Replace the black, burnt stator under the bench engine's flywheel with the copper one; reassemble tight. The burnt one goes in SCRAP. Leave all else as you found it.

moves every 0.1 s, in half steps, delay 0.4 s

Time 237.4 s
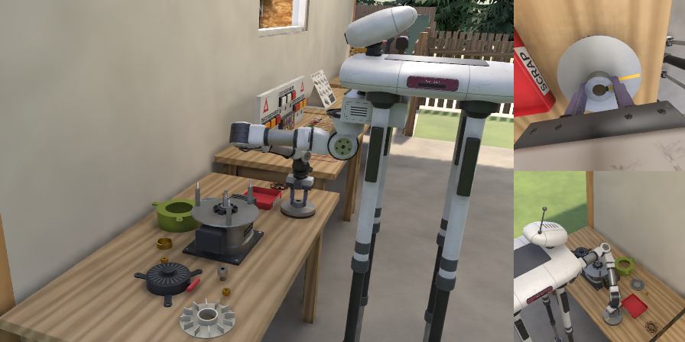C520 R554705721500600499594500465044e492611664

hold
hold
hold
R500510500
hold
R501496498500500500500
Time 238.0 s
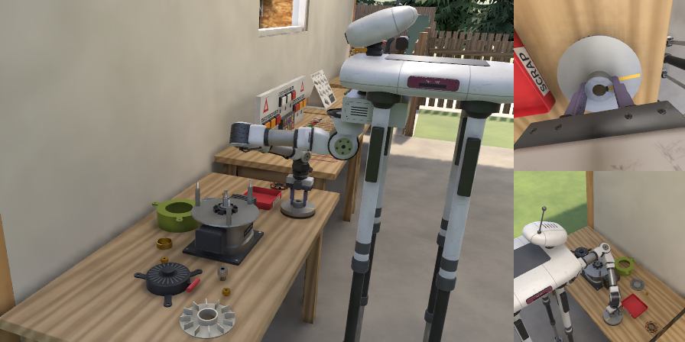C520 R554705721500600500594500465044e492611664

R501480498
R493450496500498500500
R485420487500496500500
R467406472500492500540
R445406455500484500540
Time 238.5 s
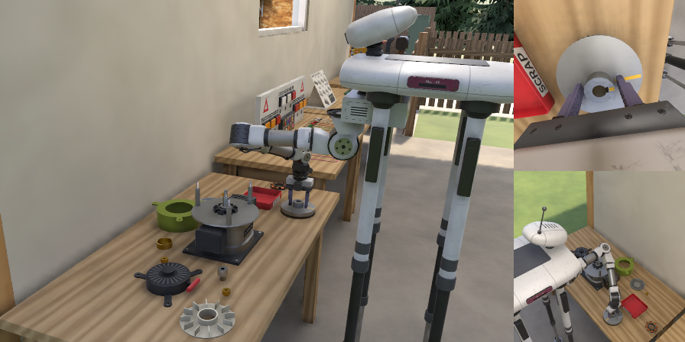C520 R555706721500600500594500465060e492612664

R427414439500480500540
R418422429500478500540
R415428426497476501540
R413432424497476501540
R415438420498476499531
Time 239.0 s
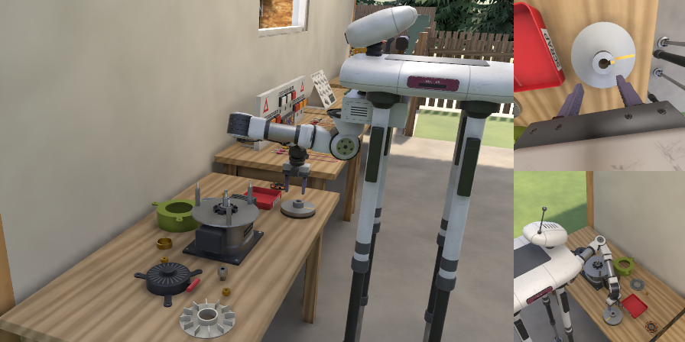C520 R548686716500600500596500472060e490598650

R414442415498476499500e558476367
R414444415500476500500
R416446414500476500500
R418450410498476499500
R416454408497476501500
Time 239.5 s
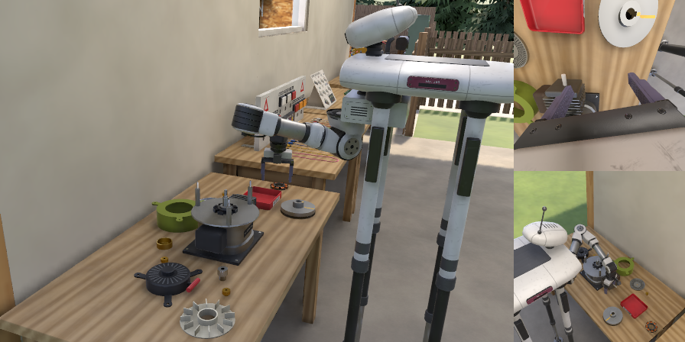C520 R525667697500600500600500492100e498584613

R417458406499474502500
R418464404500472500500
R418476402498472499500
R418494402497472501500
R430526417499476502500
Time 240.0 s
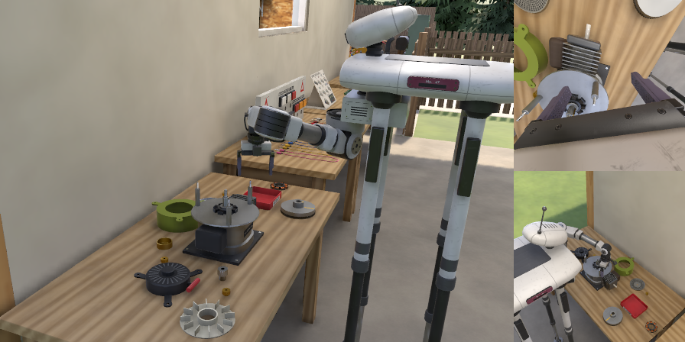C520 R502653674500600500599500514110e517580585

R453566443500484500500
R476592471500492500500
R490596493
R497574501
R502544501499500502500
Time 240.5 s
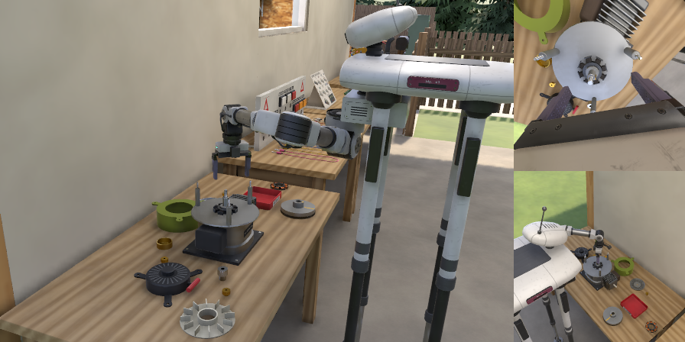C520 R481649649500600500592500538110e530581572

R502520501
hold
R500502500
hold
hold
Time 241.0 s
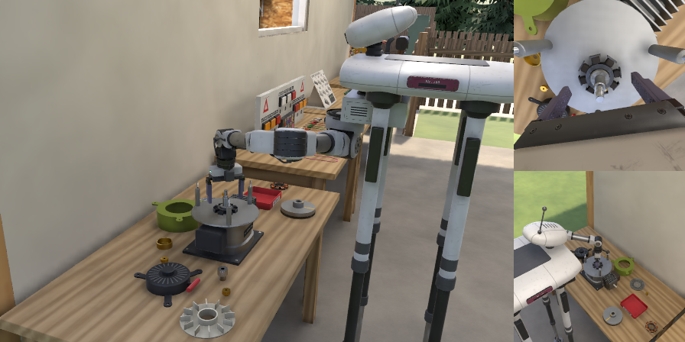C520 R478669645500600500591500541110e528591571

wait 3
R500510500
R500520500
R498528499
R497530501
R499524502
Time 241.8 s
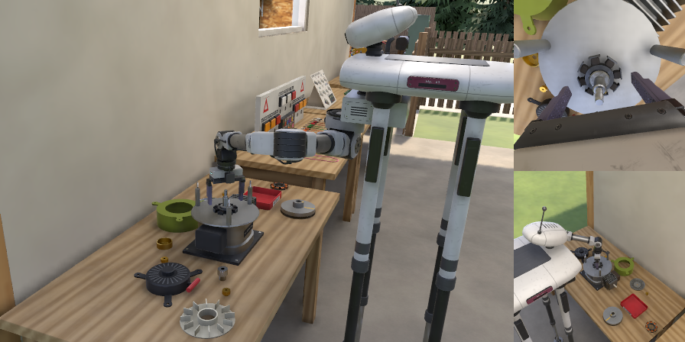C520 R478670645500600500591500541110e528591571

R500516500
R501508498
hold
hold
R500500500500500500466
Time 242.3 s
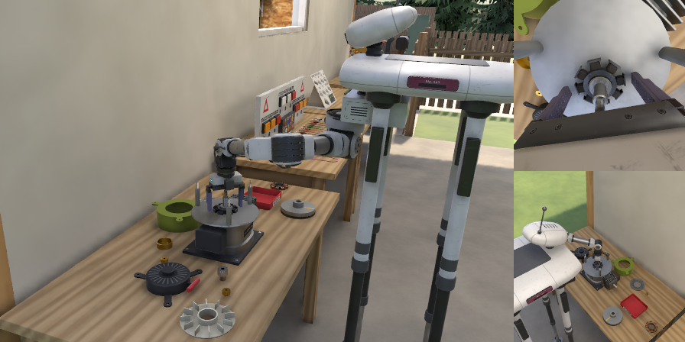C520 R478677645500600500591500541110e526595571

hold
hold
hold
hold
hold
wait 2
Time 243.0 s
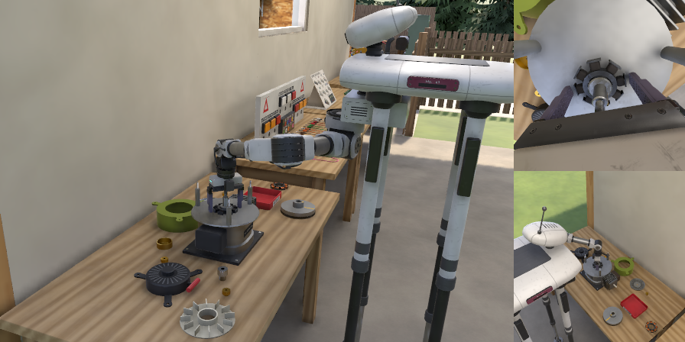C520 R478678645500600500591500541096e526595571

R500484500
R500468500
R502448501
R502430501
R501406503
R503390505500498500500
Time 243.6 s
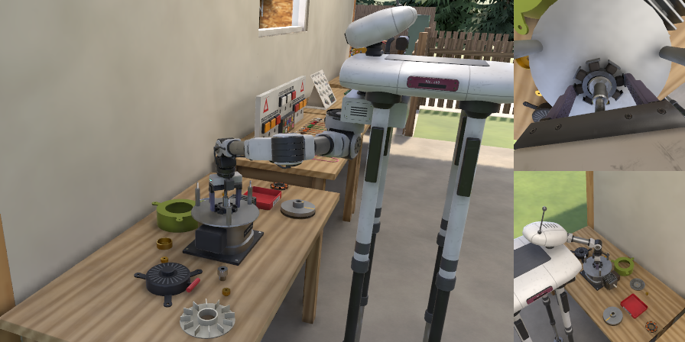C520 R478676645500600500591500541088e526595571

R510390528500494500500
R519406557500488500500e482460530
R529444591500482500500e449498540
R535482612500476500500e431504558
R538512622500474500500
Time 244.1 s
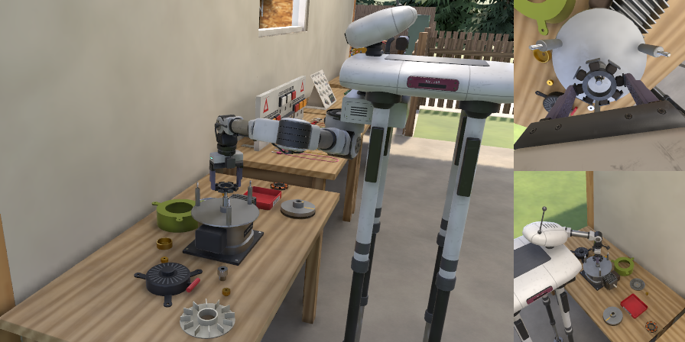C520 R478653646500600500590500543088e530584571

R540526622500472500500
R540536622503474499500
R537544619503474499500
R536550617502474501500
R536554615502474501500e442518609
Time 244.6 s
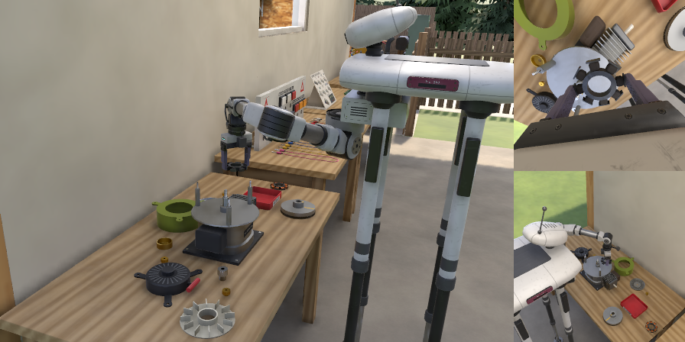C520 R487645672500600499581500559088e518579584

R535558612502476501500
R536562610502476501500
R534566610502476501500
R534568608502476501500
R533572605503478499500
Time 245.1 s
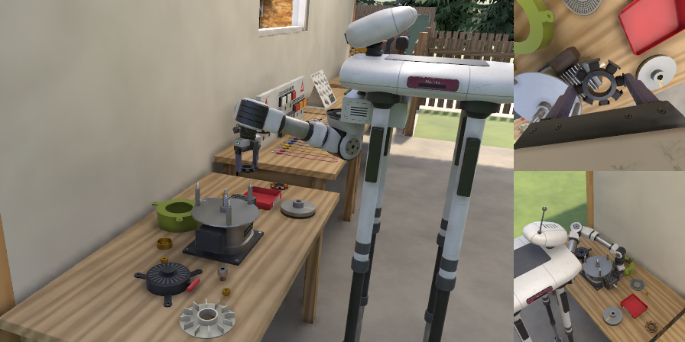C520 R498658703500600500564500577088e500579611

R530576602501478498500
R528582595500480500500
R525582586502482501500
R518570561502486501500
R508552534502492501500
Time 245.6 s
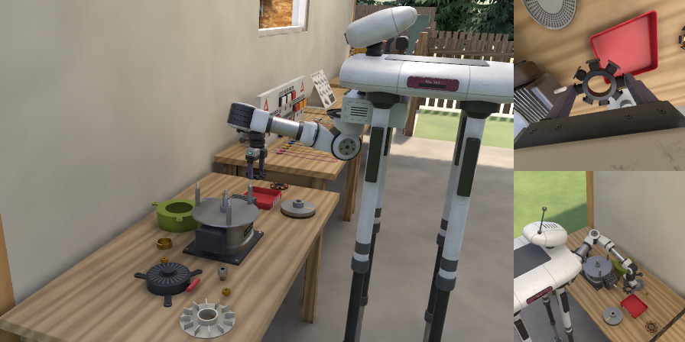C520 R508677731501600500547500588088e492589643

R501530515
R499516504
hold
hold
R500498500
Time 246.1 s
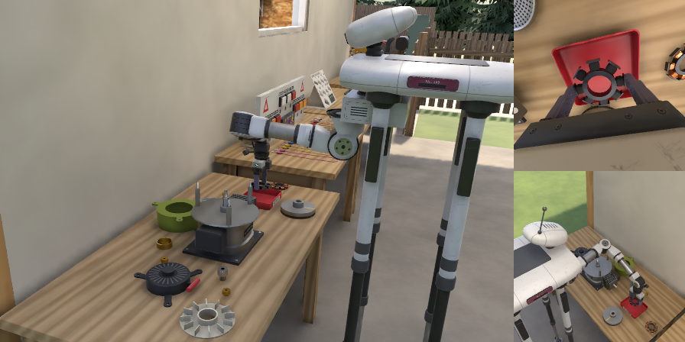C520 R513695748500600500536500593088e492601664

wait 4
R503510499
R505524497500502500500
R507540498
R504550499500502500500
R501550498
R500544500
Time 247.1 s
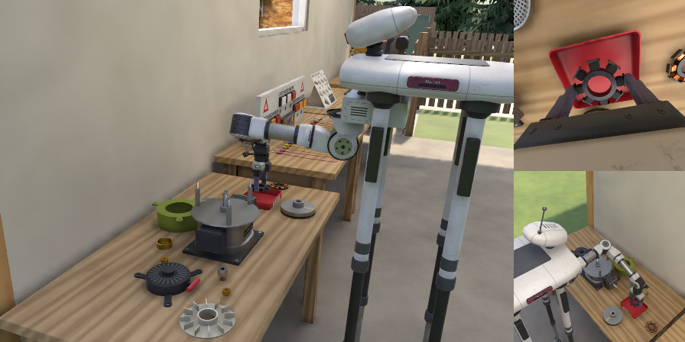C520 R513697748500600500536500593088e493603665

R500532500
R500520500
R498508499
hold
hold
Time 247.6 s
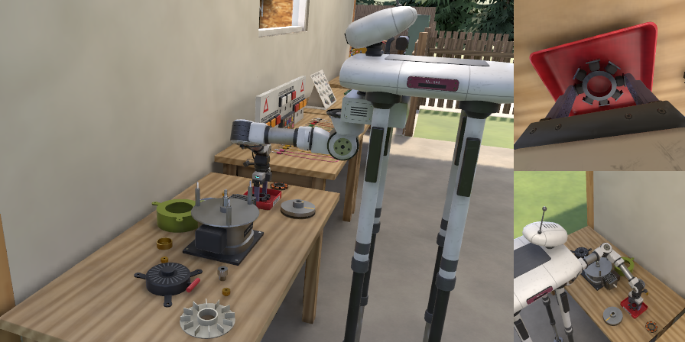C520 R514709747500600500537500593088e493610667

R498508499503500499512
hold
hold
hold
hold
hold
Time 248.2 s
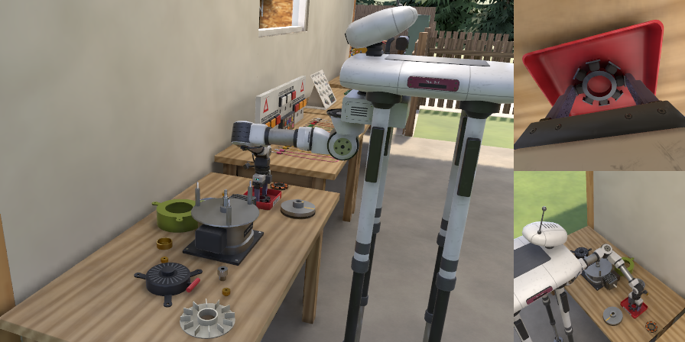C520 R514711747500600499537501593088e493611669

R502488501
R502472501
R503448505500506500500
R506426513500514500500
R520424542500542500510
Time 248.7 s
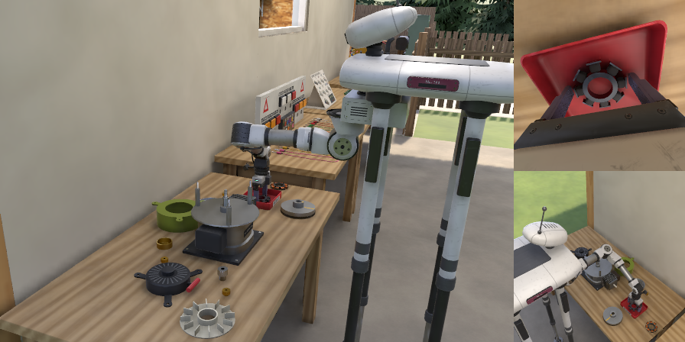C520 R514712747500600500537500593100e493612668

R537444581500580500500
R550468611499606502500
R556488619499616502500
R555502621500618500500
R554516620502618501500
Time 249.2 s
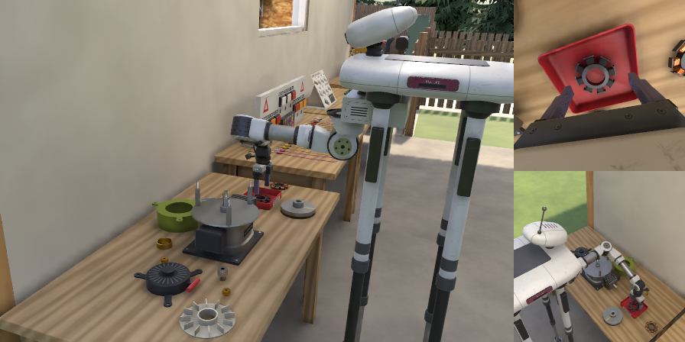C520 R516698751500600500550500587100e494604669

R549530608502608501500
R539542586502586501500
R524542556502556501500
R508530526502526501500
R500518506502508501500
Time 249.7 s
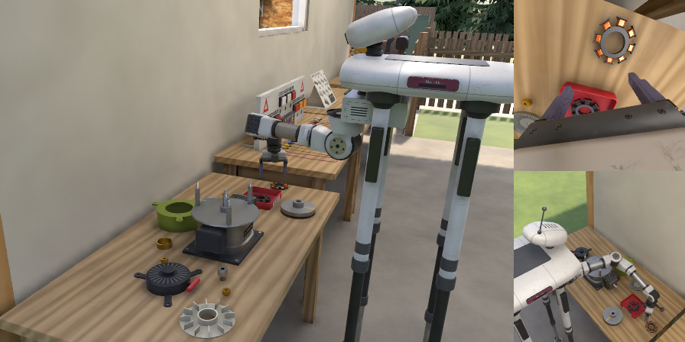C520 R530695782500600499600500502100e508610697

hold
R500504500
hold
hold
hold
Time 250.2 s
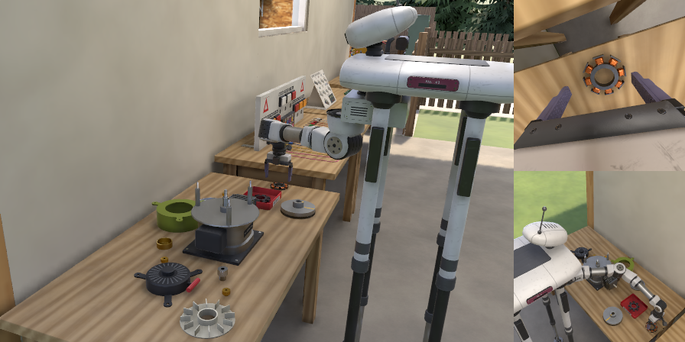C520 R536703794500600500591500458110e519618709

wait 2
R506508496500494500500
R511518491500488500500
R509530490500488500500
R506536496500492500500
R503532499
R503522499
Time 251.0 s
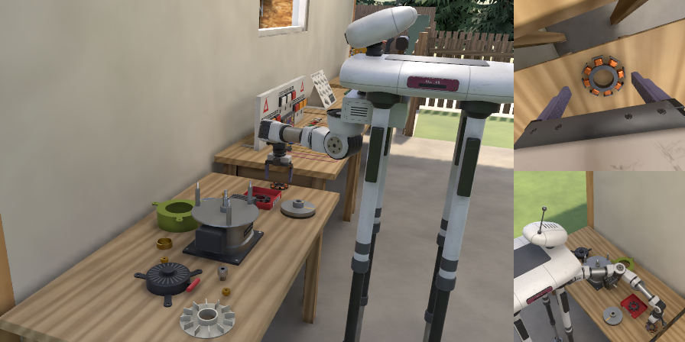C520 R537705794500600500592500461110e519618708

hold
hold
R497500501500500500466
hold
R500500500
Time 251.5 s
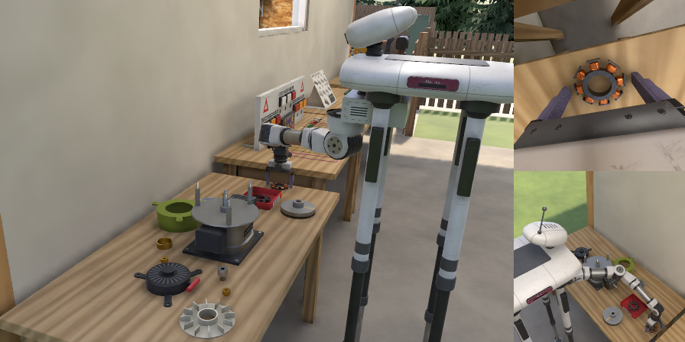C520 R538712793500600500594500465110e520622709

hold
hold
hold
hold
hold
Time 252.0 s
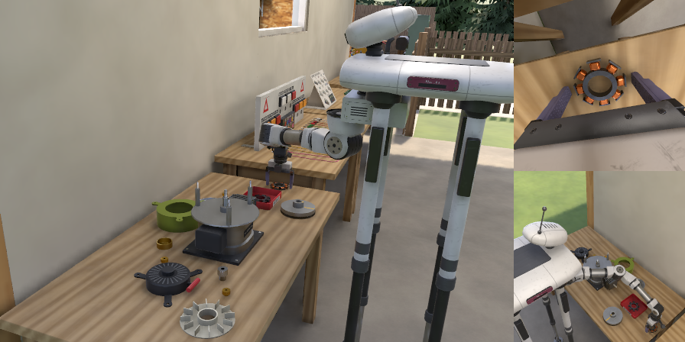C520 R538712793500600500594500465105e520622709

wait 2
R501482498
R498460493
R488430471500496500500
R479412443500490500500
R466408417500488500500
R462416402498486499500
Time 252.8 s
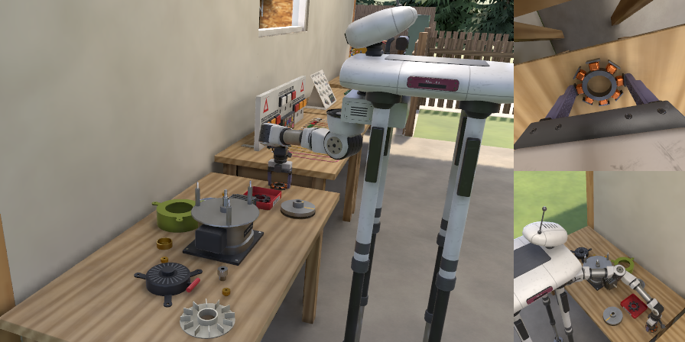C520 R538711792500600500594500465088e519621708

R459424392498484499500
R458426390498484499500
R457430387498484499500
R457434387498482499500
R457438385498482499500
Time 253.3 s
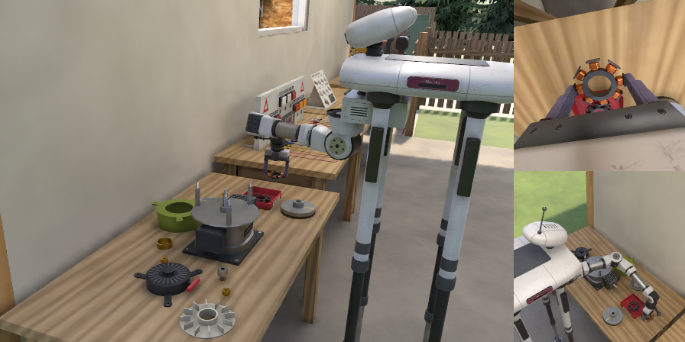C520 R531691777500600501596500473088e505607693

R455440385497484501500
R456442383500482500500
R456444383500482500500
R455448380498482499500
R455450380498482499500
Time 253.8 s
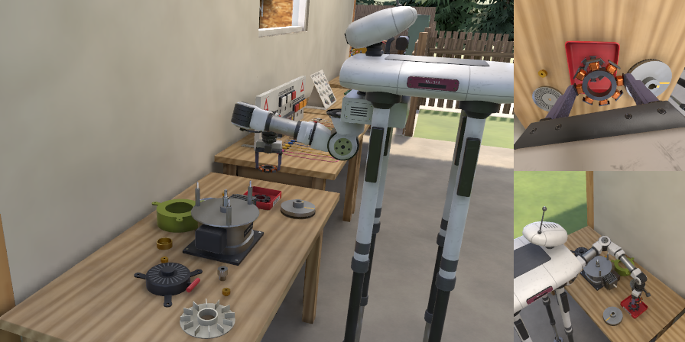C520 R519673748500600500599500488088e493592663

R455452380498482499500e531476371
R453454380498482499500e537490371
R451456379500482500500e541516373
R451458377500482500500e551518376
R451462377500482500500e562506386
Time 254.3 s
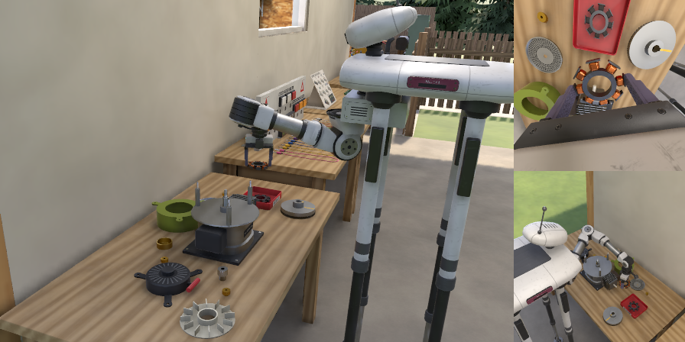C520 R507659717500600500600500504088e495581628

R451466377498480499500e569498396
R452474375498480499500
R452482375500482500500
R450498375499482502500
R452514382499482502500
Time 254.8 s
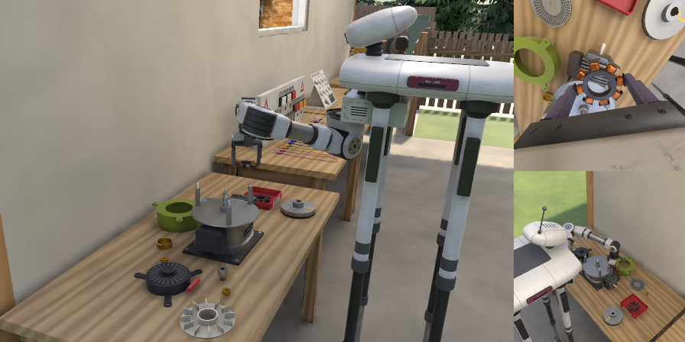C520 R494648686500600501598500521088e507582595

R464534411498486499500
R477544442498490499500
R490538474
R497522491
R499512497
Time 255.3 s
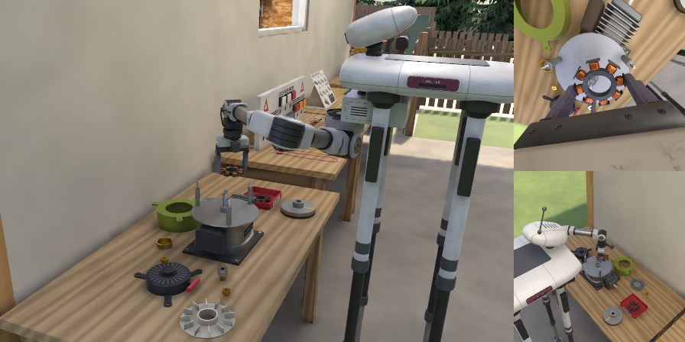C520 R482646653500600500593500537088e526585574

R500508500
hold
hold
hold
R500510500
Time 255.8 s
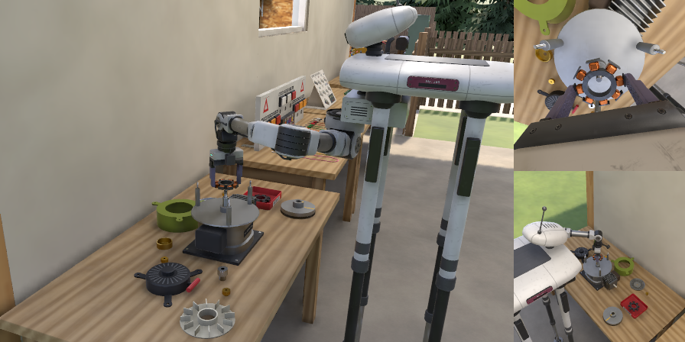C520 R478654645500600499591500541088e529589570

R500524500
R500532500
R500534500
R500536500
R500538500502500501500
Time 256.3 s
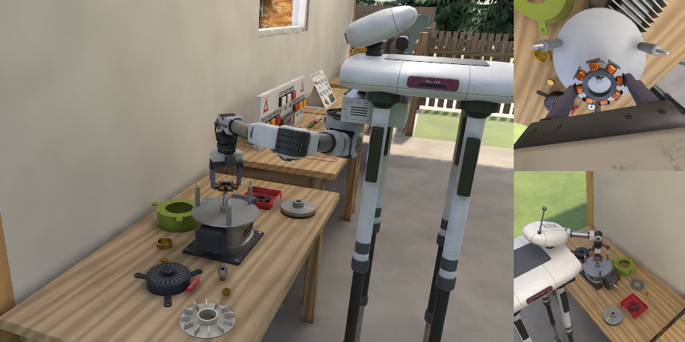C520 R478656645500600499591500541088e529589570

R500538500
R501538498
R500536500
R500536500
R498532499
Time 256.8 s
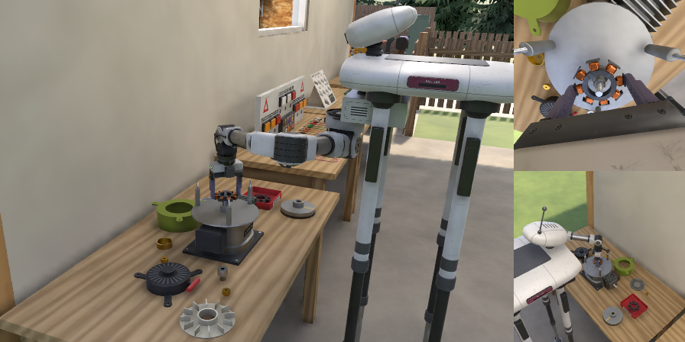C520 R478666645500600500591500541088e528594570

R498528499
R500520500
R502510501
R500504500
hold
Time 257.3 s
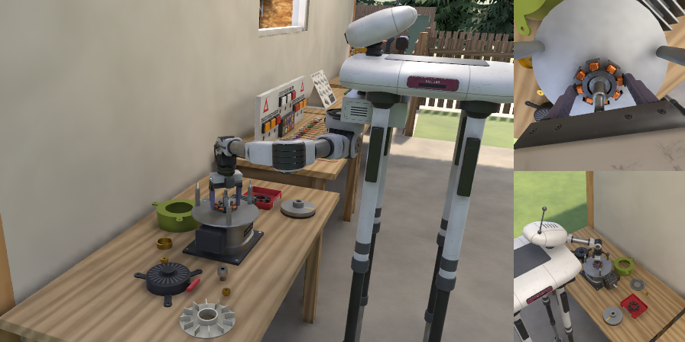C520 R478676645500600500591500541088e527599570

hold
R500506500497500501513
hold
hold
hold
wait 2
